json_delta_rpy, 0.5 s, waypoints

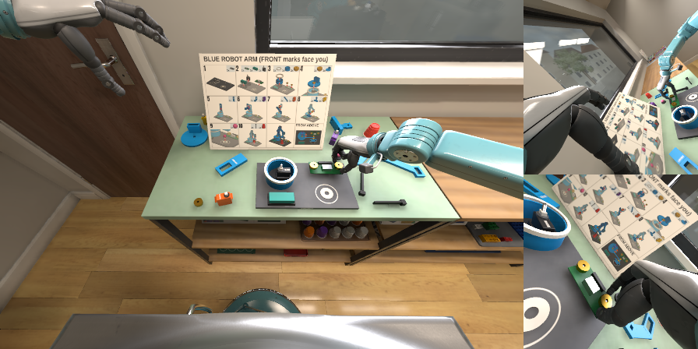R 533 -246 844, 4 2 -100, 94 34 4, 17, tips 16 25 124, 15 69 125, 6 44 74. L 530 228 1132, 25 -44 -86, -43 75 -50, 96, tips 15 17 121, 21 -110 122, 4 -111 123. Base. Camera 174 0 1274, 59 0 -80, 1 -100 0

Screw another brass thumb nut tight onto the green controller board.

{"right": {"position": {"x": 0.1, "y": -0.1, "z": 0.1}, "rotation": {"roll": 0.0, "pitch": 0.0, "yaw": -0.1}, "grip": 0.00, "thumb": {"thumb_x": 1.0, "thumb_y": 21.8, "thumb_z": -5.7}, "index": {"index_x": 2.9, "index_y": -23.6, "index_z": -6.5}, "middle": {"middle_x": 0.0, "middle_y": 0.0, "middle_z": -3.0}}, "left": {"position": {"x": 0.9, "y": 0.2, "z": 0.6}, "grip": 0.99, "thumb": {"thumb_x": 0.0, "thumb_y": 0.4, "thumb_z": -0.3}, "index": {"index_x": -0.1, "index_y": 0.1, "index_z": -0.6}, "middle": {"middle_x": 0.0, "middle_y": 0.0, "middle_z": -0.1}}}
